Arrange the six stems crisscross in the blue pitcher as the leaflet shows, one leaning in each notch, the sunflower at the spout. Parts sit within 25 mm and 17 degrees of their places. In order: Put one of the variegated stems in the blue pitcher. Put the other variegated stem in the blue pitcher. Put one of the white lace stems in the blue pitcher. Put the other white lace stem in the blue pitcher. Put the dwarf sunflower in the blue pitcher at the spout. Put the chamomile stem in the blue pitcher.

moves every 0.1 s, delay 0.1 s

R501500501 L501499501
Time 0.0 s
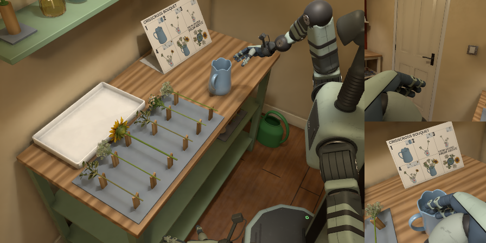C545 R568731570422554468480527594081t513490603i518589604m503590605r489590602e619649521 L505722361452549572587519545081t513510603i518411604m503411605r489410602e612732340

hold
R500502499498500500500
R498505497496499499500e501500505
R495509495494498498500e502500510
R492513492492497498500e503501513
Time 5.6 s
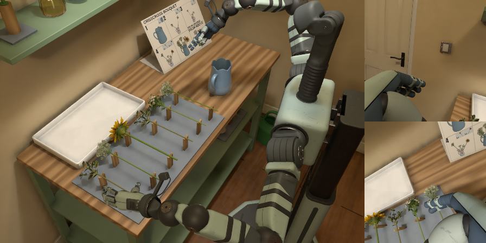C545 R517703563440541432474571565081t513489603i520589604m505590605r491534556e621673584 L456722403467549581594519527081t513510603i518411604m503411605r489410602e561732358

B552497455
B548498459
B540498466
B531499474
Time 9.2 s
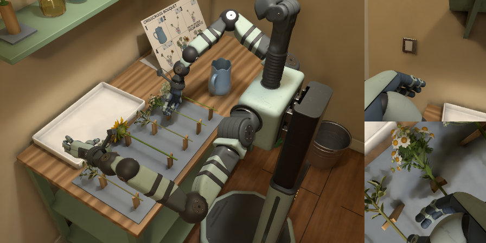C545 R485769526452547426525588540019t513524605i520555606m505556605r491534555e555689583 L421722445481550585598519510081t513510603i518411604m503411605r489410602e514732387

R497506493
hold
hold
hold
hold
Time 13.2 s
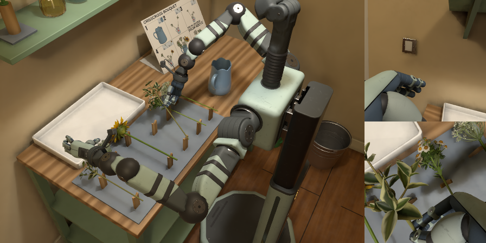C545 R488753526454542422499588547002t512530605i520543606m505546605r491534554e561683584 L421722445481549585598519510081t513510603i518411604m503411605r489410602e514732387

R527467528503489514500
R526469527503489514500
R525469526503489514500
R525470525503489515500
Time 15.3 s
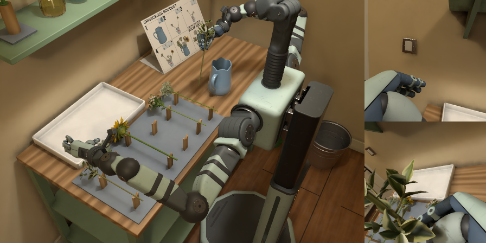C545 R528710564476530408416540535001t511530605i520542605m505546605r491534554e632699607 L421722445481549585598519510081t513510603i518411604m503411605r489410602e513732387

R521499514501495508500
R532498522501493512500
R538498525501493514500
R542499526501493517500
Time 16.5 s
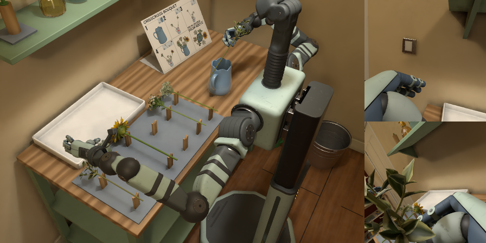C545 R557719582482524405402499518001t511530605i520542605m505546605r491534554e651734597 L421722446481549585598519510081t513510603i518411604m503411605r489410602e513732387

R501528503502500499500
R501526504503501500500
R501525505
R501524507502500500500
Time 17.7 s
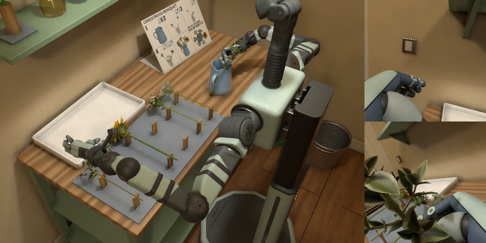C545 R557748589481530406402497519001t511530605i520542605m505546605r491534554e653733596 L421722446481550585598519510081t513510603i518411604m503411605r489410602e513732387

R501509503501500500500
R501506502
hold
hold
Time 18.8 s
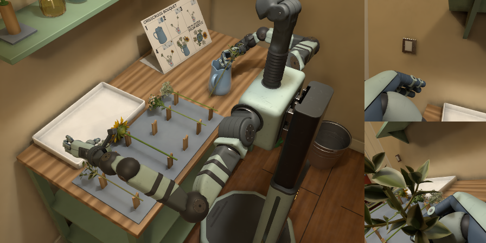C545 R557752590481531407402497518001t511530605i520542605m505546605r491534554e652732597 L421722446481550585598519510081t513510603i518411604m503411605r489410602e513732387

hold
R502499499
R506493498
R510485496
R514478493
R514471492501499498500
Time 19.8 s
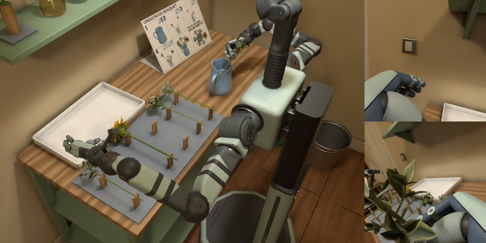C545 R561735586487532406401502514001t511530605i520542605m505546605r491534554e653731597 L422722446481549585598519510081t513510603i518411604m503411605r489410602e513732387

R468457501501494492500
R466458505502494492500
R467460510504494492500
R469462516507494491500
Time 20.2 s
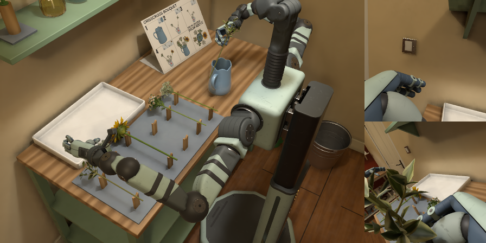C545 R549716586500535406401514505001t511530605i520542605m505546605r491534554e639711606 L421722446481550585598519510081t513510603i518411604m503411605r489410602e513732387

R479469521511494491500
R492477525513495490500
R511490526514496491500
R525499526513497492500
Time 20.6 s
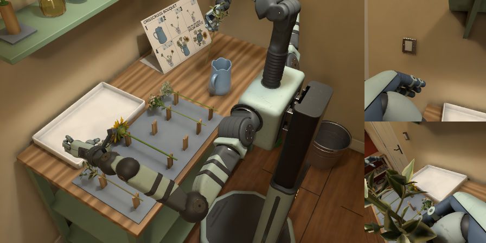C545 R540704595513546412404528500001t511530605i520542605m505546605r491534554e619685604 L421722446481550585598519510081t513510603i518411604m503411605r489410602e514732387

R528506520509497494500
R523508514505498496500
R514507507
R506503503
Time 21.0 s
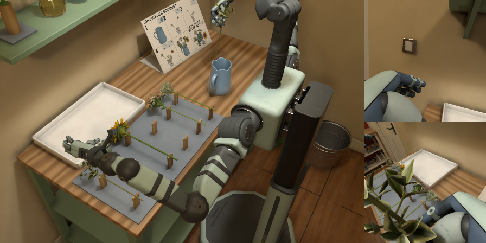C545 R549705603521556420407536501001t511530605i520542605m505546605r491534554e615671596 L422722445481549585598519510081t513510603i518411604m503411605r489410602e514732387

hold
hold
hold
hold
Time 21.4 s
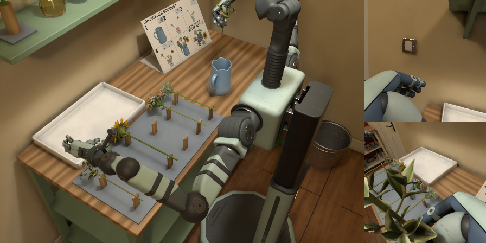C545 R550706604521556420407537501001t511530605i520542605m505546605r491534554e615671596 L421722446481550585598519510081t513510603i518411604m503411605r489410602e514732387

R502501500
hold
hold
hold
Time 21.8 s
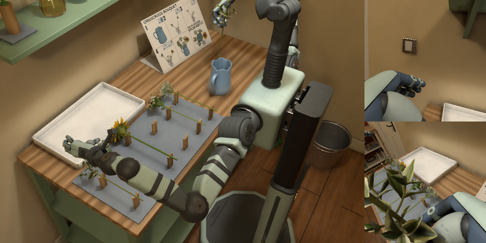C545 R550706604521556420407537501001t511530605i520542605m505546605r491534554e615671596 L421722446481550585598519510081t513510603i518411604m503411605r489410602e514732387

R502508494502497499500
R503517489503493498500
R503523485504491497500
R503525484504491497500
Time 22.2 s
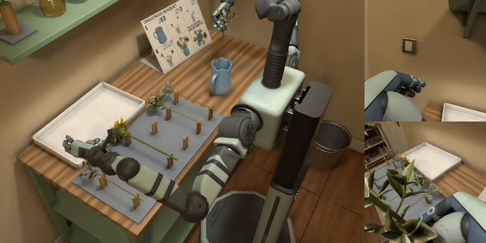C545 R551711601528558423408539496001t511530605i520542605m505546605r491534554e615671596 L421722446481549585598519510081t513510603i518411604m503411605r489410602e514732387

R503526484505491498500
R503527486506493498500
R503527488507495499500
R503526490507497500500
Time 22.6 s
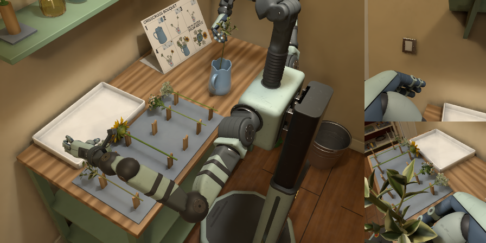C545 R552722595538563432410543489001t511530605i520542605m505546605r491534554e616672597 L421722445481550585598519510081t513510603i518411604m503411605r489410602e514732387

R504525492507499501500
R504525494507500502500e511514508
R505524495507500502500e510514507
R505523496507500501500
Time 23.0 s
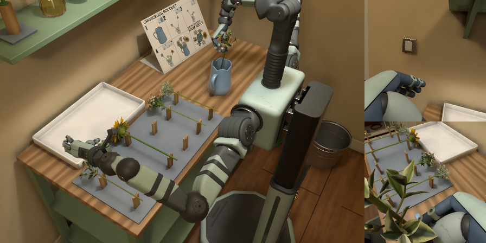C545 R552734592538570439410542492001t511530605i520542605m505546605r491534554e620677600 L421722445481549585598519510081t513510603i518411604m503411605r489410602e514732387

R506522496506500501500
R506522496506500501500
R507521497506500502500
R507520497505500501500
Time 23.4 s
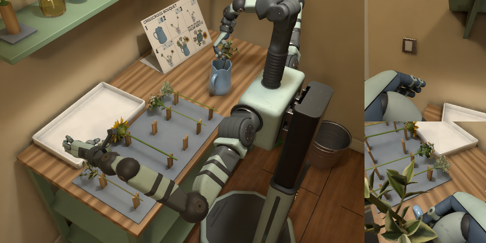C545 R554743591538575446409542495001t511530605i520542605m505546605r491534554e623681601 L421722445481549585598519510081t513510603i518411604m503411605r489410602e513732387

R506516498504500501500
R505513498503500501500
R504511498503500501500
R504510498503500501500
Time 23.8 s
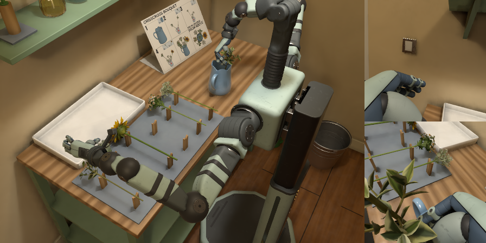C545 R556750590536579450409541498001t511530605i520542605m505546605r491534554e626684602 L421722446481549585598519510081t513510603i518411604m503411605r489410602e513732387

R503506499
R502502500
hold
hold
hold
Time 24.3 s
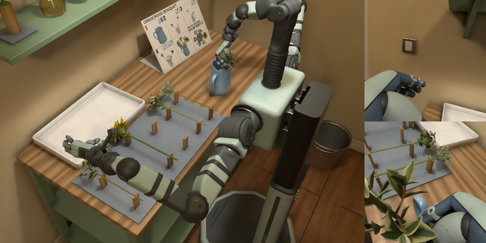C545 R557752590536580452408540499001t511530605i520542605m505546605r491534554e627685603 L421722446481550585598519510081t513510603i518411604m503411605r489410602e513732387

Rt502503499i500502500
Rt501501500i500501500
Rt500499500
Rm500501500
Rt500499500i500502501m500502500
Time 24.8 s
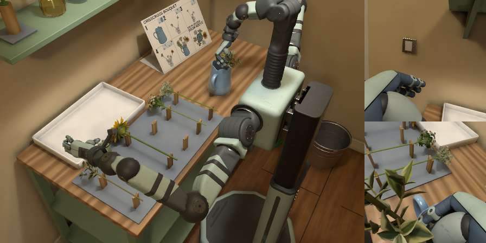C545 R557752590536580452408540499002t511530605i519542605m505546605r491534554e627685603 L421722446481550585598519510081t513510603i518411604m503411605r489410602e513732387

Ri500503501
Rt501497500i501506501m500504500
Rt501494499i500510500m500507500
Rt501493499i500513500m500509500r500500501
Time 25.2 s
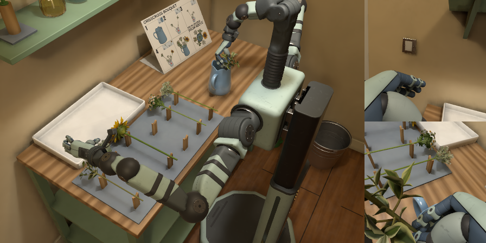C545 R557752590536580452408540499005t511528605i519543606m505548605r491534554e627685603 L421722446481549585598519510081t513510603i518411604m503411605r489410602e513732387

Rt501496499m500506500
Rt501499500i500506500
Ri501502499m500500501r500500501
hold
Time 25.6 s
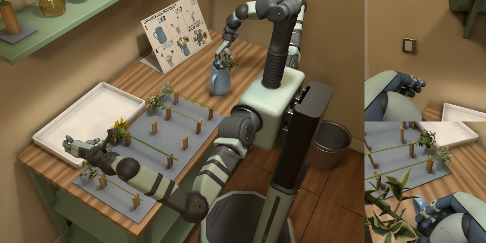C545 R557752590536580452408540499021t512522604i519555606m505556605r491534555e627685603 L421722446481549585598519510081t513510603i518411604m503411605r489410602e513732387

hold
Rm500499500
Li501500500r500507501
Lm501500500r500532497
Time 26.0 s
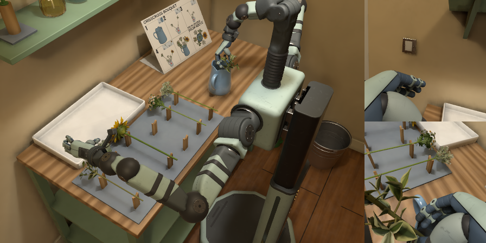C545 R557752590536580452408540499020t512523605i520556605m505556606r491534556e627685603 L421722446481549585598519510081t513510603i518411604m503411605r489410602e513732387

Li502500500m502500500r501553476
Lr502547460
Lr501525458
hold
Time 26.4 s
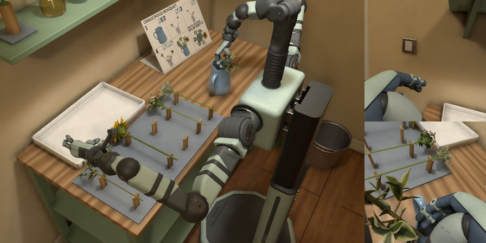C545 R557752590536580452408540499020t512523605i520556605m505555606r491534556e627685603 L421722446481549585598519510081t513510603i520411604m505411605r491465573e513732387

Lr501499491
Lr501499497
R500497504 L500505500500500498500t500497501i500506501m500503500
R499492512 L497516501499499494500t500493501i500510501m500507500e500493499
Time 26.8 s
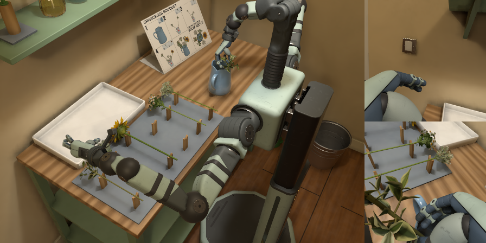C545 R557752590536580452408540499020t512523605i520556605m505555606r491534556e627685603 L421722446481549585598519510081t513511603i520411604m505411605r492466557e513732387

R497487521499502499500 L494527501499499490500t500490501i500512501m500510500e497487499
R496484527498506499500 L491535502499499485500t500489500i500511500m500511500e493484502
R496485530496510499500 L490537501499499482500t500489500i500510500m500511500
R497488533495514499500 L491536500499499481500t500489500i500511500m500511500
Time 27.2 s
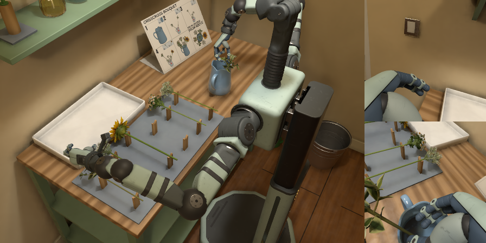C545 R555747599534579448409541503020t512523605i520556605m505555606r491534556e624682602 L418734446489553584599502511063t513499604i520426606m505422605r492466556e512728387

R498493533494517498500 L493532499499498481500t500489500i500511500m500511500
R499496531493518498500 L494529498499498481500t500489500i500511500m500511500
R500498530492519498500 L495526497499498481500t500489500i500511500m500512500
R500500528492519498500 L496523496499497481500t500490500i500506500m500511500
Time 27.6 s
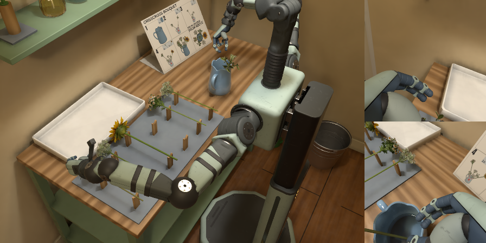C545 R553744612521572434413544521020t512523605i520556605m505555606r491534556e621682603 L415748446503555584596474513037t513486605i520439606m505435605r492466556e506718390

R501500527493518498500 L497520496499497481500t500492500i500504500m500505500
R502500526493518499500 L498519495498497481500t500497500m500504500
R502500525493518499500 L500517494497496482500t500500499i500502500m500501500r500500499
R502501525494518499500 L503515494496496482500t500495499i500504499m500505499
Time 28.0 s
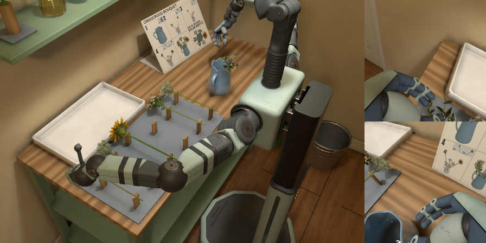C545 R552744623504564423422550537020t512523605i520556605m505555606r491534556e620686605 L414757445515554583584450518022t513478605i520444606m505444605r492466556e498709398

R503500524494519499500 L505513494495496482500t500499500i500500499m500501500
R504500523494519500500 L507512494493496482500t500498500i500501500m500501500
R505499523494519500500 L510511494492496483500t500501500i500498500m500498500
R505499524494518500500 L512509494492497483500m500499500
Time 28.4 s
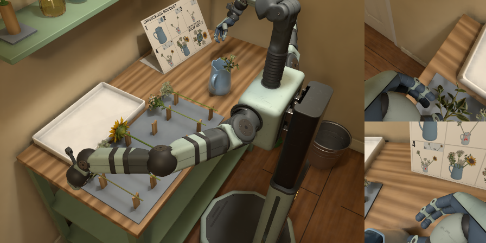C545 R552744633483556419434555552020t512523605i520556605m505555606r491534556e621690606 L416763442524555580567431527018t513476604i520446605m505446605r492466555e491704408

R505499524494518500500 L515509494491497483500i500499500
R505499523494519499500 L517510495490498484500
R505498524494519499500 L518510496490498484500
R506497525494519500500 L518510497491498484500
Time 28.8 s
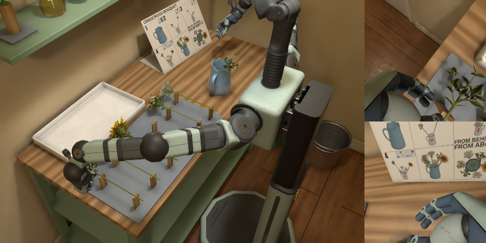C545 R553743644462549422451561562020t512523605i520556605m505555606r491534556e622693607 L422768440535558574548422539020t513477604i520445605m505445605r492466555e485702419

R506496527495519500500 L515508498492499486500
R507496529495519499500 L510506500495499490500
R507496531495518498500 L506503501497499494500
R507496532495517498500 L503501500499500497500
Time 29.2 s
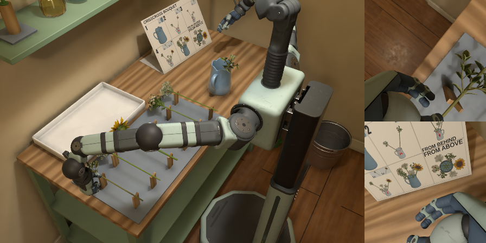C545 R555742656442544431469566568020t512523605i520556605m505555606r491534556e622695608 L427772440543558569533418548020t513477604i520445605m505445605r492466555e481703430

R506496530495515499500
R505497523496512499500
R504499514498507499500
R502499505500503500500
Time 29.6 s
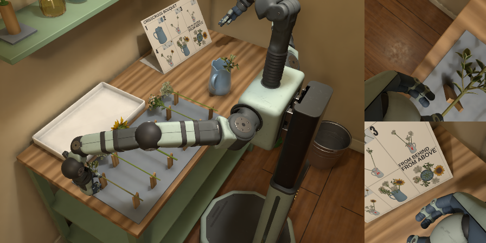C545 R557740668430541441484571568020t512523605i520556605m505555606r491534556e614697610 L427772440545558569531418548020t513477604i520445605m505445605r492466555e480704432

R502499500
hold
R501499499
hold
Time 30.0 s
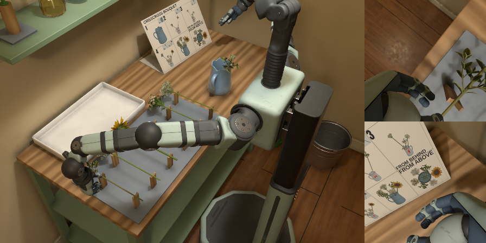C545 R557740669429541442485571569020t512523605i520556605m505555606r491534556e613697610 L428772440545558569532418548020t513477604i520445605m505445605r492466555e480704431

hold
hold
hold
R501498498 L503499499
hold
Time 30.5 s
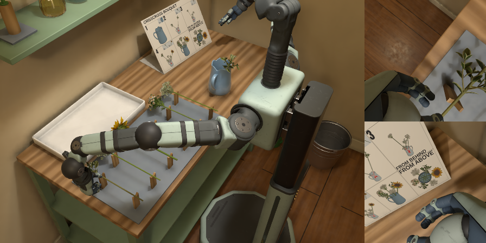C545 R557740669430541442485571569020t512523605i520556605m505555606r491534556e613697610 L427772440545558569532418548020t513477604i520445605m505445605r492466555e480704431

hold
hold
L504505504
L507510509
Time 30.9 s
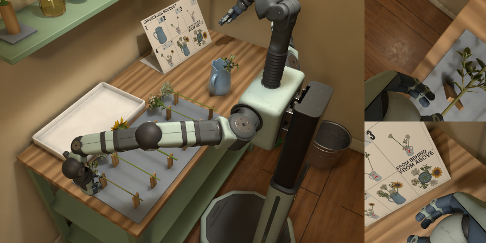C545 R557740669430541442485571569020t512523605i520556605m505555606r491534556e613697610 L428772440545558569532418548020t513477604i520445605m505445605r492466555e480703431

L509511510
L509510510
L508509508
L506507507
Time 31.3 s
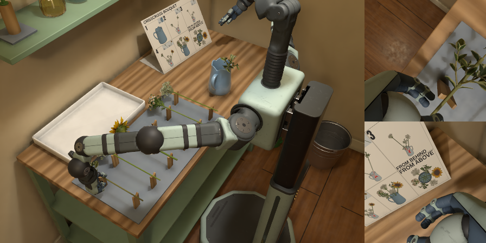C545 R557740669430541442485571569020t512523605i520556605m505555606r491534556e613697610 L431776444545558568532418548020t513477604i520445605m505445605r492466555e482703427

L503503504
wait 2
Li500501500m500501500
Lt500496500i500504500m500505500
Li500505500
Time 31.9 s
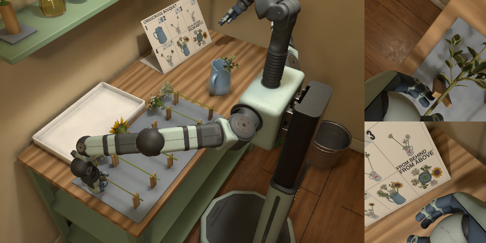C545 R557740669430541442485571569020t512523605i520556605m505555606r491534556e613697610 L432778446545558568532418548020t513477604i520445605m505445605r492466555e482703426

Li500505500m500505500
Lt500497501i500505500m500505500
Lt500497501i500505500m500505500
Lt500497500i500505500m500505500
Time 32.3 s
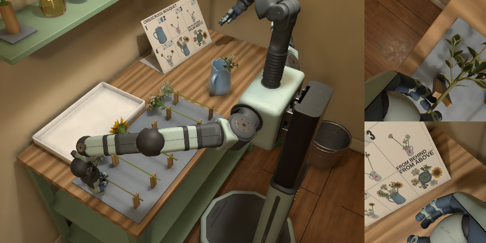C545 R557740669430541442485571569020t512523605i520556605m505555606r491534556e613697610 L432778446545558568532418548010t513473604i520450605m505451605r492466555e482703426

Lt500495500i500505500m500505500
Lt500494500i500505500m500504500
Lt500498499i500501499m500501499
hold
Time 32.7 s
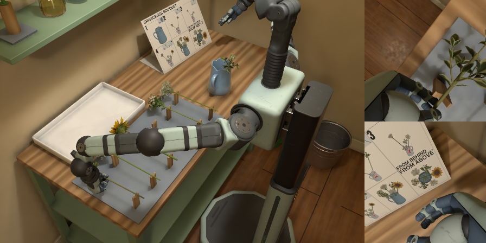C545 R557740669430541442485571569020t512523605i520556605m505555606r491534556e613697610 L432778446545558568532418548002t513470605i520455606m505456606r492466555e482703426

L502500500r500500499
hold
hold
hold
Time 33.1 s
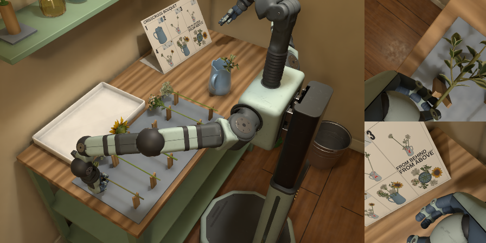C545 R557740669430541442485571569020t512523605i520556605m505555606r491534556e613697610 L432778446545558568532418548003t513470604i520455605m505455605r492466555e482703425

L501491499
L501481500501500500500
L503469502504502501500
L506461506506505502500
